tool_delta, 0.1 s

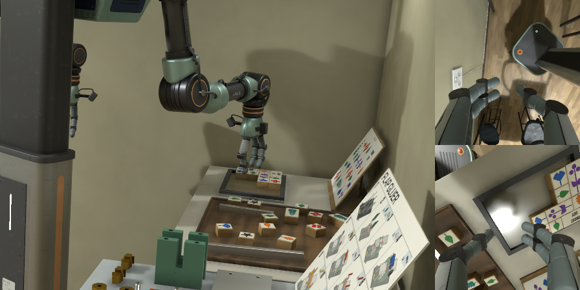R 136 468 1910, 6 99 10, 50 -11 86, 46, tips 0 -32 146, 12 31 146, -12 31 146. L -411 441 2005, 0 100 0, 1 0 -100, 25, tips 0 22 145, 12 -21 146, -12 -21 146. Base. Camera 560, 2 21 98, 100 -9 0

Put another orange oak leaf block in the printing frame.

R460447491503498521501t500500500i500500500m500500500 L500500500500500500501t500501499i500500500m500500500 B500500500
